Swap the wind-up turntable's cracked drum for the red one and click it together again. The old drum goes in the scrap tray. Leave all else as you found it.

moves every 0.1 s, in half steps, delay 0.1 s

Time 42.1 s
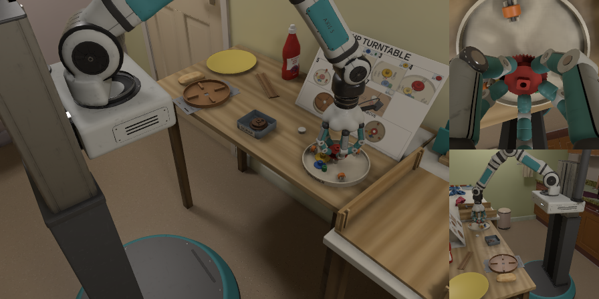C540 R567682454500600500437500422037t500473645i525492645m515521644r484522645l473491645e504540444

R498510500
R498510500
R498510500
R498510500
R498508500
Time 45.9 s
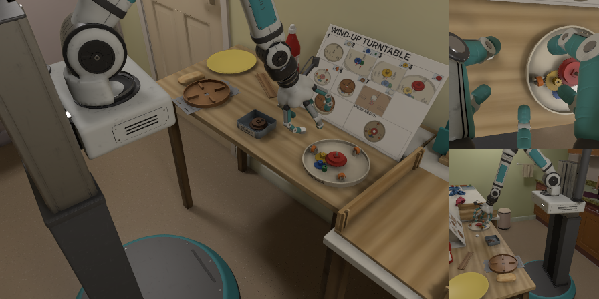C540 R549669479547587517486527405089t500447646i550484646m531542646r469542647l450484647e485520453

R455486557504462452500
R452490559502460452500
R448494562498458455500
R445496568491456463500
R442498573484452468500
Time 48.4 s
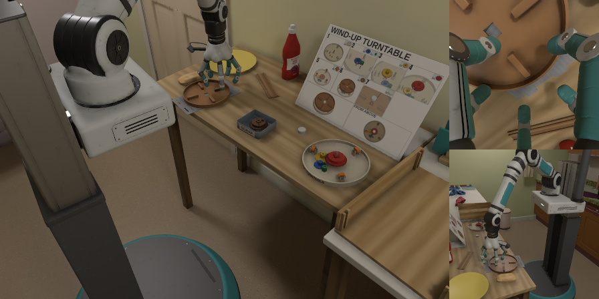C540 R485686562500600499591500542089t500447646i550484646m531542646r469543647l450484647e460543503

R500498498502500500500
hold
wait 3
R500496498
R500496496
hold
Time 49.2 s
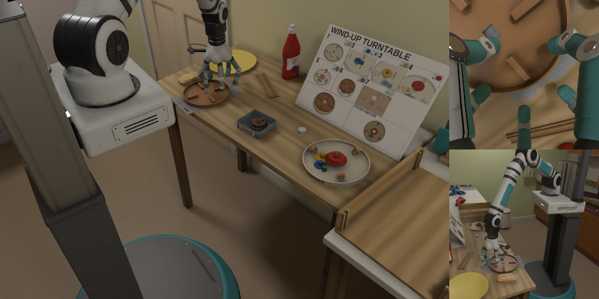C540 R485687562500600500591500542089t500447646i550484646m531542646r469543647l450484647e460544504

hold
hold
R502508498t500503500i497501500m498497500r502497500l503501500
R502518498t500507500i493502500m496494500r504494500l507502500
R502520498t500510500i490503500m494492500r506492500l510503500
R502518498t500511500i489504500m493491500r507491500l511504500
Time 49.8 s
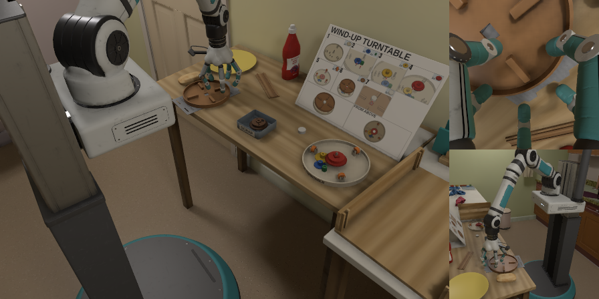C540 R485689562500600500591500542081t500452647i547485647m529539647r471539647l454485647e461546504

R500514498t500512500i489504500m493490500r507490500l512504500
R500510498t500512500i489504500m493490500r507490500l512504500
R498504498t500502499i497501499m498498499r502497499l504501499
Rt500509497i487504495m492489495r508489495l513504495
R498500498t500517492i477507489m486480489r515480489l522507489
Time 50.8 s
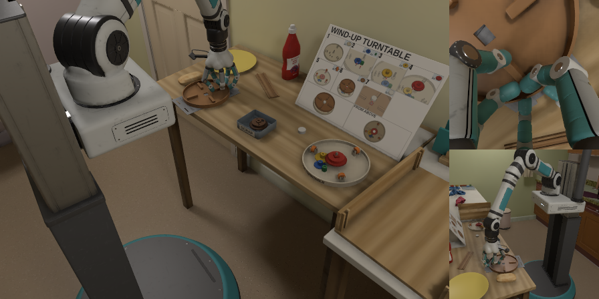C540 R485693562500600500591501542050t500464646i506498632m519524645r483526645l488497637e461549505

R507448491l506500497
R526430469500502500500
R547426445500504500500i500500501m485481488r512478488l507499497
R566440426500506500500
R577462415500506500500i499500500l507498496
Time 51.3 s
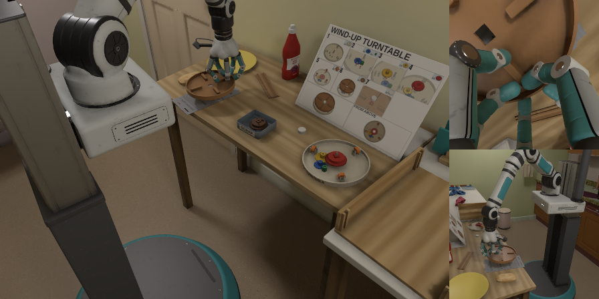C540 R493678555500600500591500541049t500463646i509497635m519524644r483525645l488496637e463538498

R582478409500508500500
R582486407500508500500
R582492407498508500500r511479489l508497496
R584496408498508500500
R584498408498508500500
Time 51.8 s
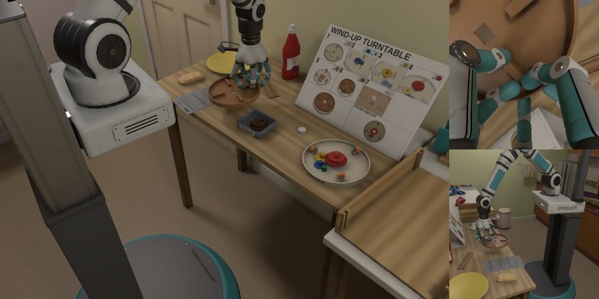C540 R515674531500600500594500534049t500463646i508497635m519523644r482524645l488495637e473530485

R582498405500508500500m486482490r511480489l509497495
R582498407500508500500
R584496408500510498500
R584498408498510498500
R582498407498508500500t500526488m487482489r510479489l510499493
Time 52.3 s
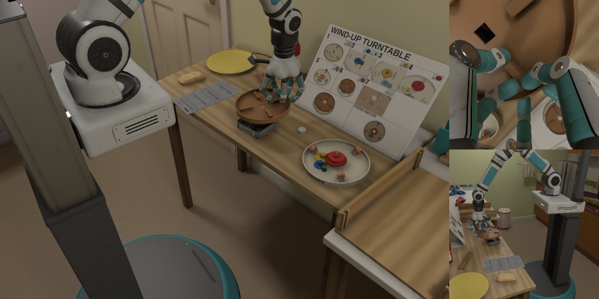C540 R540674504500600500597500526049t500463646i508497635m519523645r482524645l488494638e487530470

R582498407498508500500
R582498407500508500500
R582498407500508500500r509480490l510498493
R582498407500508498500
R582498407498506498500
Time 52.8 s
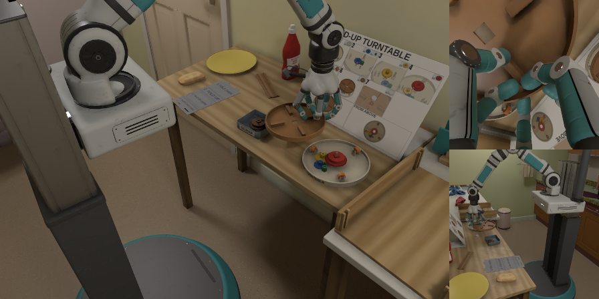C540 R560674482499600500598500519049t500462646i508497635m519523645r482524645l488493638e496534459

R582498407498506500500m488482490r508480490l511498492
R580500411500506500500
R573506418500506500500
R552520442
R528530467
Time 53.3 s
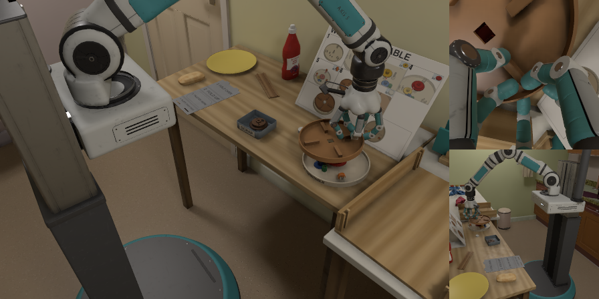C540 R581675459499600500599501514049t500462646i508497635m519523644r482524645l488493637e506543446

R510522487m488483491r507481491
hold
hold
hold
hold
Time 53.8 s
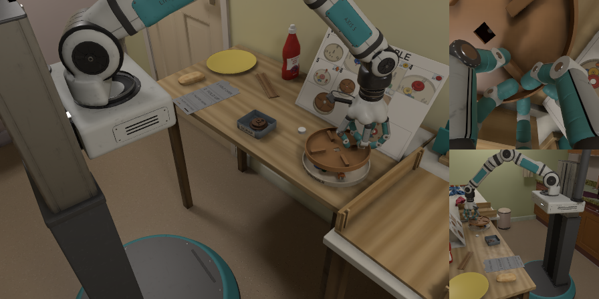C540 R583679457500600500599500514049t500462646i508497635m519523645r482524645l488492637e509548444

Rm489483491r506481492l512499492
R498498502
hold
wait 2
R502508500501502508500
R506516499500504516500m490483492r505481492l513499491
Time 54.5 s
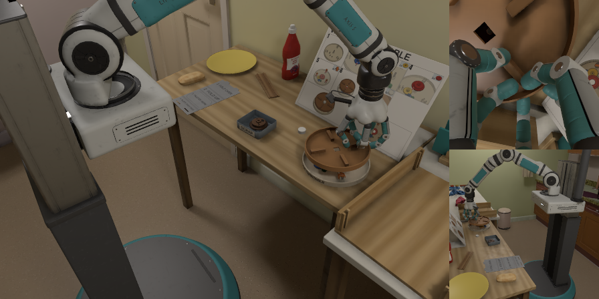C540 R583679457499600500599501514049t500462646i508497635m519523645r482524645l488492637e509548445

R506520499500504514500
R502514498
R498506498
R498500500
Rt501527487r504482492l513499490
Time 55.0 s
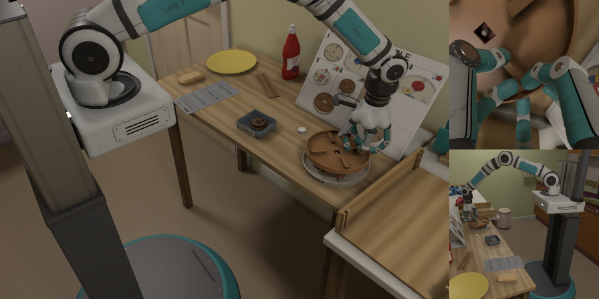C540 R584684457491600500599509512050t500462646i508497635m520523645r481524645l488492637e512555444

hold
hold
R498500500500500498500
R498504500499498496500t501527487m491483491r503482493
R496506500499498494500
R496506500499498494500
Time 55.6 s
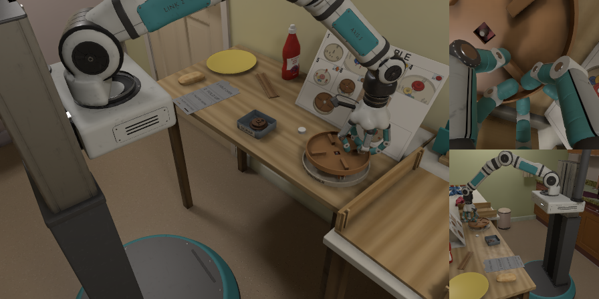C540 R584685457493600500599506512050t500462646i508497635m520523645r481524645l488492637e512555445

hold
hold
Rt501521491m494487494r503487495l510500492
Rt500507498m498495499r501495499l504500498
R498498500t500499500m500501500r499500500l499500500
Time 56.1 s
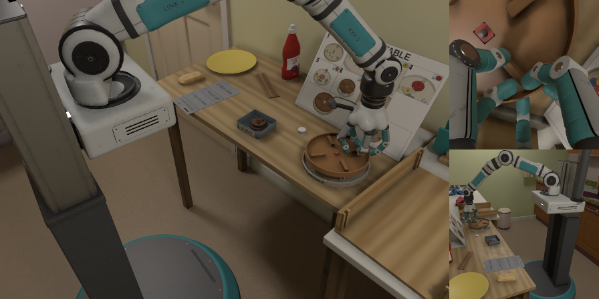C540 R584685457496600499599504513050t500462646i508497635m520523645r481524645l488492637e511554445

Ri501500500
Rm501501500r499501500l499500500
Rt500500499i502499501l499500500
Rt500498500i504499501m502502500r498502500l497499501
Rt500494499i514496505m506508500r495508500l487497504
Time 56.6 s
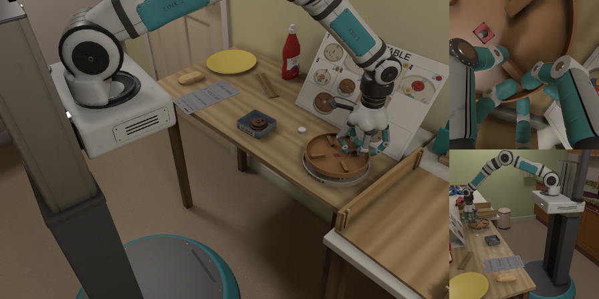C540 R584685457496600499599504513054t500459646i509497635m520525645r480525646l487492637e511554445

Rt500493500i522493509m505509501r494509501l479495507
Rt500496500i525492509r496507501l479496507
Rt500500501i520494507r498504501l484497506
Rt500502500i513496503l490499502
Rt500503500m500502500l494499501
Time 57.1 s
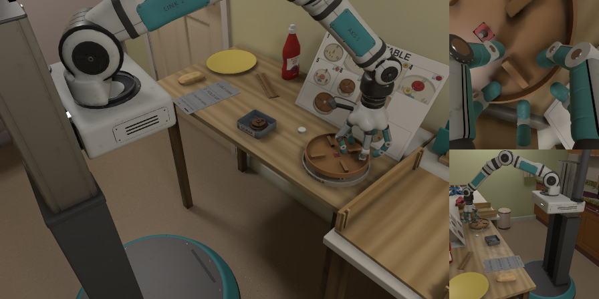C540 R584685457496600499599504513071t500454647i536489645m525533646r475534646l464487646e511554445

Rt500503500
Ri503499501
Ri502499501l499500501
hold
hold
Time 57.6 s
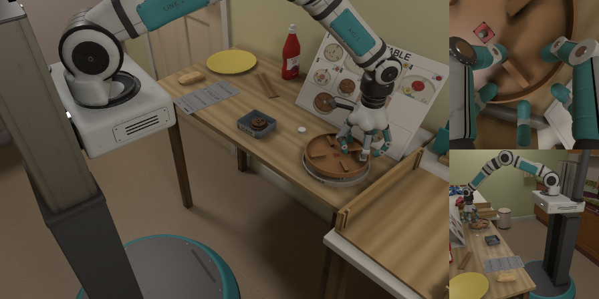C540 R584685457496600499599504513070t500457647i540487646m525535646r475534647l459487646e511554445

hold
Rl499500500
R498486500t500503500i497501500m499498500r502498500l503501500
R498460500t500504499i496501499m498497499r503496499l505502499
R482446518t500511497i485505495m491488496r510487495l515505495
R451456550500496498500t500518493i475508490m485479491r516479490l525508490
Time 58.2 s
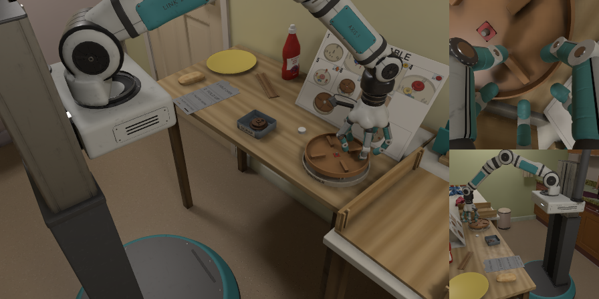C540 R584682457496600499599504513067t500459647i539487647m525534646r476533647l461487646e510552445

R426476579500492498500t500499501i502499501m501501501r499502501l498499501
R414490590500488498500l490497504
R412498592500488498500i515495506
R414502590500488496500i507498502m504505502
R417512586500488496500
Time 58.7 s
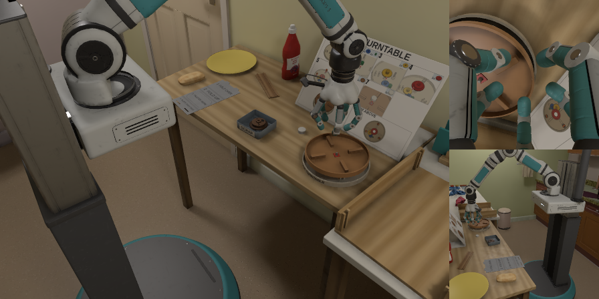C540 R566676477498600499598502520059t500462646i535488646m522531646r478530646l465489646e501539455

R421530581502490498500
R442546559502494500500
R470556529502496500500
R491544507
R498520498
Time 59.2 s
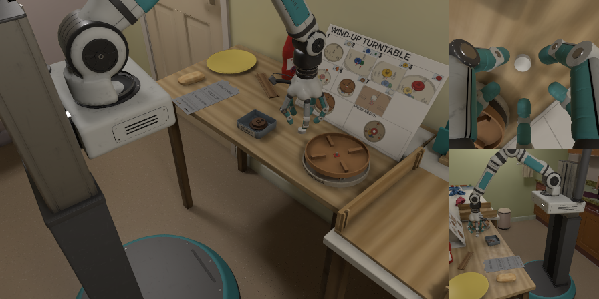C540 R549685494500600499596500528063t500461647i537488647m523532646r477532646l463488647e497540467

R500502498
hold
hold
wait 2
R500498496
hold
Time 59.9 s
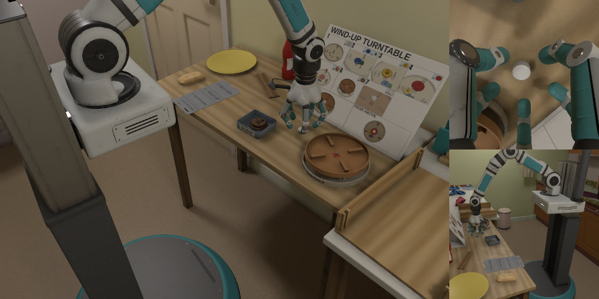C540 R549688495500600500596500528063t500461647i537488647m523532646r477532646l463488647e498542467

hold
hold
R500506498t500504500i497501500m498498500r502497500l503501500
R500516498t500507500i493502500m496495500r504495500l507502500
R500520498t500510500i490503500m494492500r506492500l510503500
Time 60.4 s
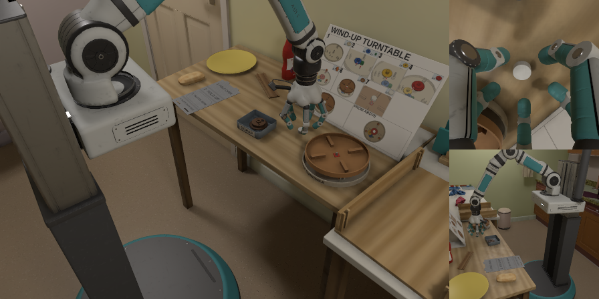C540 R549690494500600500596500528058t500464647i535488647m522530646r478530647l465489647e498543467

R498520498t500511500i489504500m493491500r507491500l511504500
R498514498t500512500i488504500m493490500r507490500l512504500
R498510498t500512500i488504500m493490500r507490500l512504500
R498508498t500506500i490503500m493491500r506491500l508502500
R498510498t500505500i495502500m497496500r503495500l506502500
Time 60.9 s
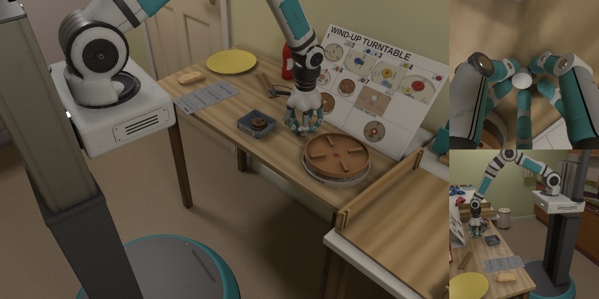C540 R549694494500600500596500528028t500479647i521493647m514519647r487518647l479493647e500545468

Rt500501499i498501499m498498499l502501499
Rt500508496i491503495m495493495r505493495l510503495
Rt500513493i483506490m490486490r510485490l518506490
Rt500517491i478507486m487482486r514481486l522507486
Ri478507486r513482486
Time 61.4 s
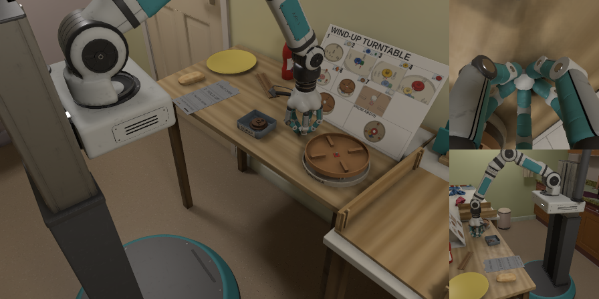C540 R550694494500600500596500528020t500483646i517495646m511515646r489515646l483495646e500546468

Rm487482487
R498502500r513482486
R498482500m487483487
R500456496
R506428483
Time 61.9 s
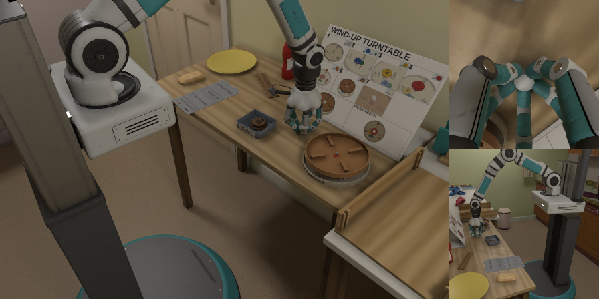C540 R549692494500600500596500528019t500483646i516495646m510514645r489514645l484495646e499545468

R515414464
R528418441
R536434420
R542456406
R545474401
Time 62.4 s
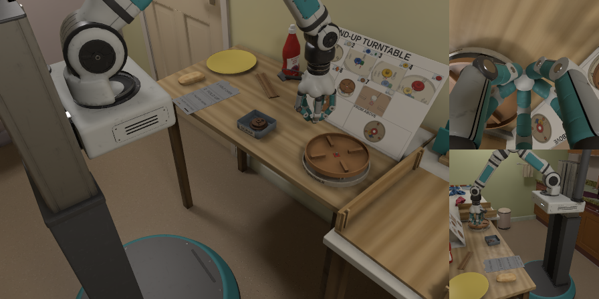C540 R556673480500600500596500528019t500483646i516495646m510514645r489514645l484495646e495532458

R545486401
R542494406
R533500426
R523504448
R511502473
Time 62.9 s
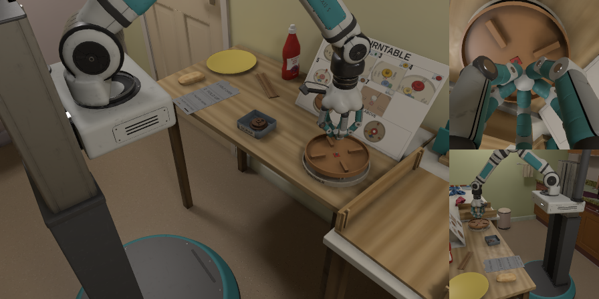C540 R567671457500600501596500528019t500483646i516495646m510514645r489514645l484495646e499532445

hold
hold
Rt500516490m487484488r514483486l521507486
R498498500
hold
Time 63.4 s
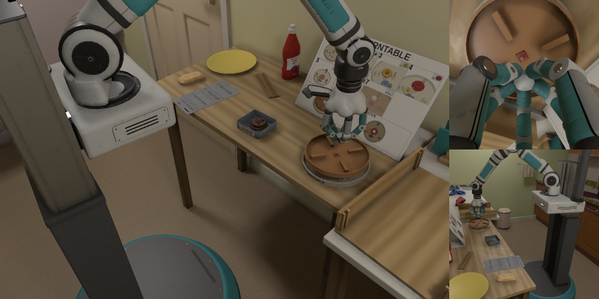C540 R568671455500600500596500528019t500483646i516495646m510514645r490514645l484495646e500533443

hold
R498498500
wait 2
R494522497
R493546495
R495556495
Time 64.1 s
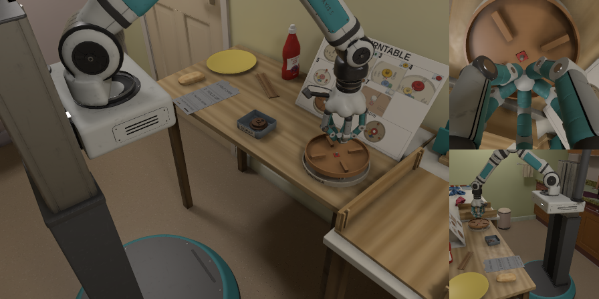C540 R567673455500600500596500528019t500484646i516495646m510514645r490515646l484495645e500534444

R498546498
R498526498
hold
R498498500
hold
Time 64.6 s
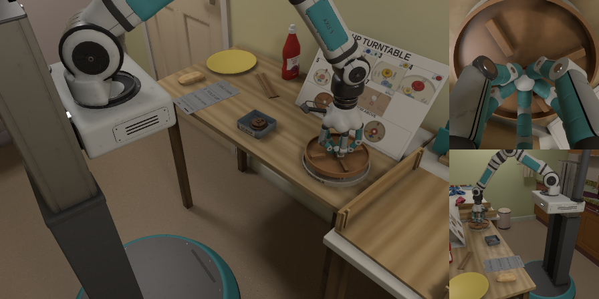C540 R567683455500600500596500528019t500484646i516495646m510514645r490515646l484495645e504540444

Rt500515491m486484488l521505486
R500502500
R500506500
R498510500
R498510498
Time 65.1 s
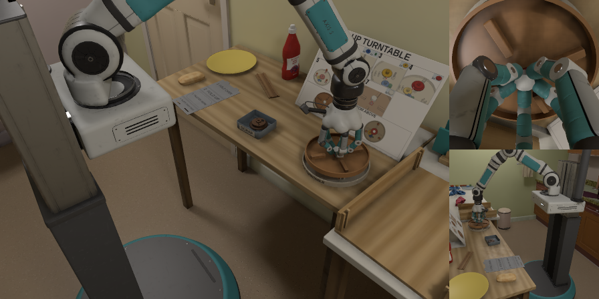C540 R567683455500600500596500528019t500484645i516496646m510515645r490514645l484495645e505540444

Rr514484487l520507487
R498500500
hold
hold
Rt500511494i483504490m490486491r512487491l515506491
Rt500504498i494501497m497495497r504495497l505502497
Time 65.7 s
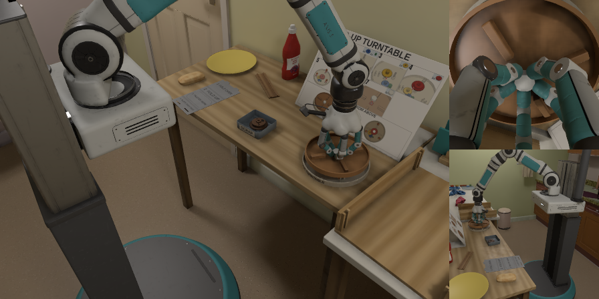C540 R567685455500600500596500528019t500484645i516496646m510515646r489514645l484494645e505541444

Rt500499500i501500500m500501500r499500500l500499500
hold
Rt500499500i501500500m500501500r500500499l500500499
Rr500501499l500500499
Rt500497499i502499499m502502499r499502499l498500499
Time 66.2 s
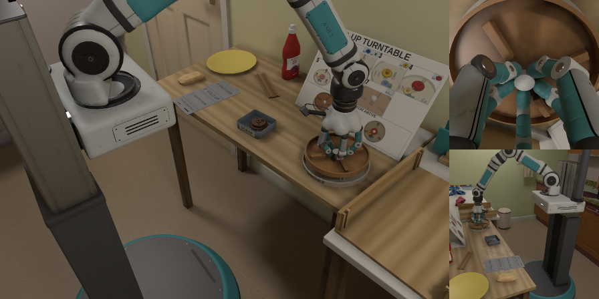C540 R567685455500600500596500528023t500482646i518495646m511517646r487516646l482493646e505541444

Rt500493500i507497500m504505500r497506500l494498500
Rt500492500m505505500r496506501l492498501
Rt500495501m504503501r498504501l494498501
Rt500497501l495499502
R498498498t500497502
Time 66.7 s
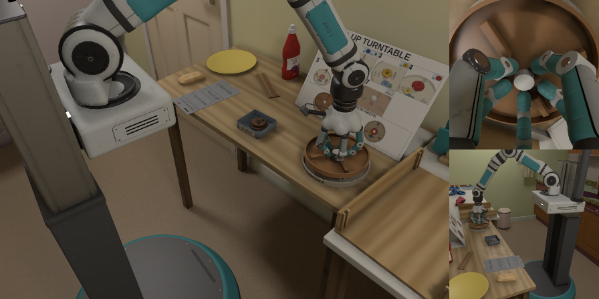C540 R567685455500600500596500528035t500475645i525493646m515521646r484521646l478492645e505541444

R498494498l495500502
R498488498t500496501
R498484498t500497501l495500502
R498482500l498500500
R498484500t500501500l501500500
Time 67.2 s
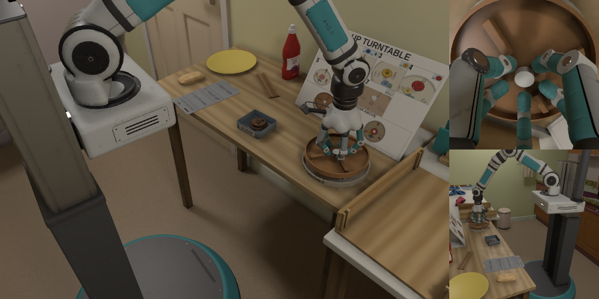C540 R567683455500600500596500528038t500472647i526492646m516522646r485521646l473492647e504540444

R500490500
hold
hold
R498498500
Rt500503499i499500500m499499500r500499500l503500499
R500498502t500506499i495501500m497496500r502496500l506501499
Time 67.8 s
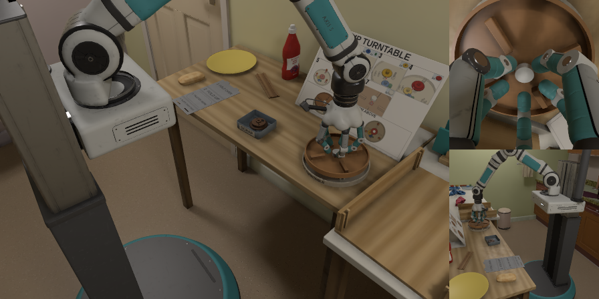C540 R567681455500600500596500528038t500473647i526492646m516522646r485521646l474492647e504539444

R503498506t500509499i492502500m495493500r505494500l509503499
Rt500511500i490503500m494491500r506492500l511504500
Rt500511500i489503500m493490500r507491500l511504500
Rt500504500i495501499m497496499r503496499l504501499
Rt500505498i491503496m494493496r505493496l508502496
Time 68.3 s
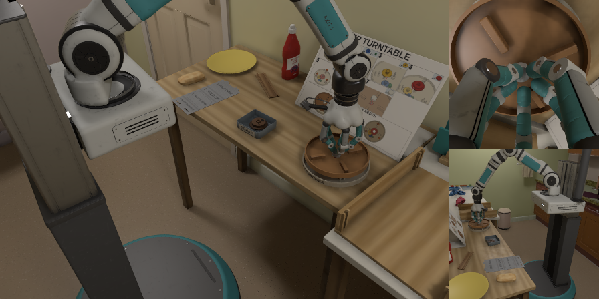C540 R567681456500600500596500528014t500486646i515495647m509512647r491513647l486496647e504539444

Rt500501500i499501500m499499500r501499500l501500500
Rt500503501i497501501m498498501r502498501l503501501
R498502500t500502501
R498508500t500501499i498501499m498498499r501498499l502501499
R498512500t500504498i494502497m496495497r503495497l506502497
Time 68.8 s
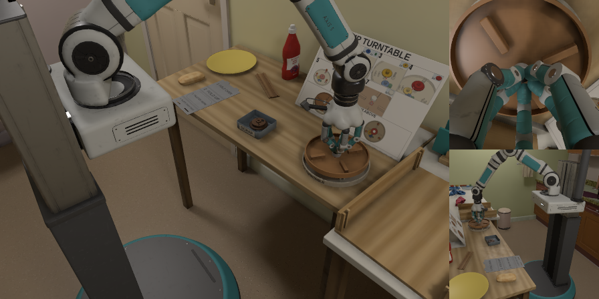C540 R567681456500600500596500528009t500488647i512496647m507510647r493511647l489496647e504539444

R498512498t500502500i498501500m499498500r501498500l502500500
R498516498t500504499i495502498m497495497r503496498l505501498
R498520500t500508495i488504492m492489492r507490493l512504493
R498524500t500512492i481506487m488484487r511485488l518506488
R498524500t500508496i487504493m492489493r507490494l512503494
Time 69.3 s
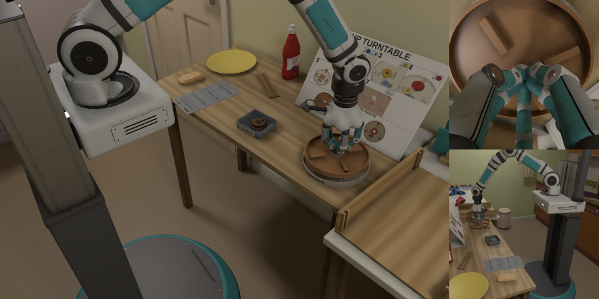C540 R567682456500600500596500528004t500491646i511497647m506508646r494508645l491497646e505540445

R496520498t500504498i491503496m495493496r504495497l507502497
R496516498t500505498i491503495m494493495r504494496l508502496
R498506498t500498501i500499500m500501500r499501501l499499501
R498498498t500501500i494502497m496496497r501497499l503501499
R496490498t500505497i488504494m493491494r505492495l509503495
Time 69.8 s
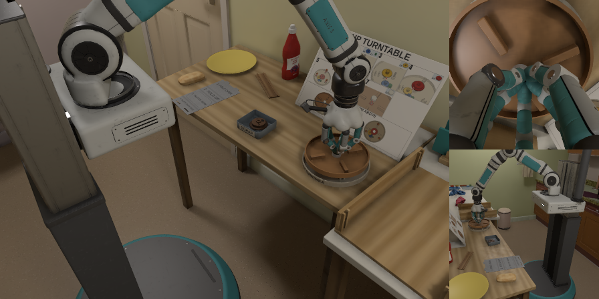C540 R568682456500600500596500528005t500490646i511497647m507509647r494509646l490497646e505541445

R496484498t500509495i485505491m490487491r508488492l513504492
Rt500500501i499500500m500499500r501499500l501500500
Rt500500501m501500500
R498498500
Rt500501499
Rm499499499
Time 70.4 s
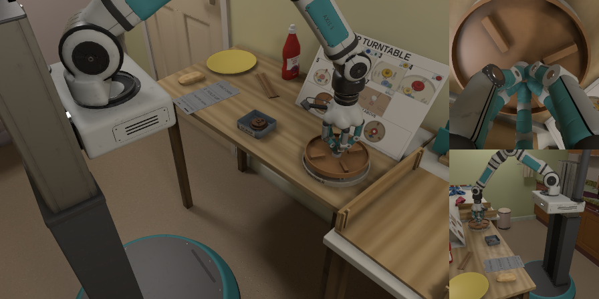C540 R567680456500600500596500528007t500489648i512496648m507509647r493510647l489497647e504539444

R498492500t500499499i500500499m500500499r500500499l500500499
R498470500t500496499i503499498m502503499r498503499l496499499
R494450497501500494500t500493499i506498498m504506499r496506499l493498499
R480444496505500476500t500490500i509497499m506508500r494508500l490497500
R468450494507500461500t500489500i511496500m507510500r493509500l489496500
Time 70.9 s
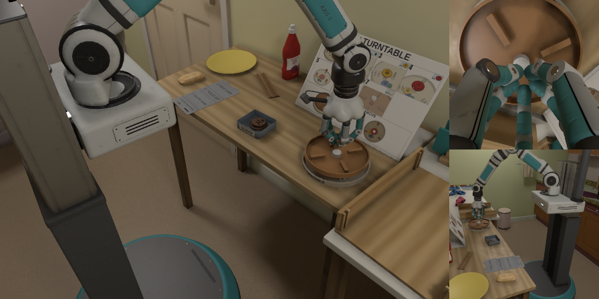C540 R567674455504600501596496528016t500484646i515495646m509512646r491513646l485495646e501534444

R467456494508500455500t500488501i512496501m507510501r492510501l488496501
R470462494508500453500t500488500i512496500m507510500r492510500l488496500
R472466495508500453500t500488500i512496500m507510500r492510500l488496500
R474466495508500453500t500490500i511497500m507510500r493509500l489496500
R474466495508500453500t500493500m505507500
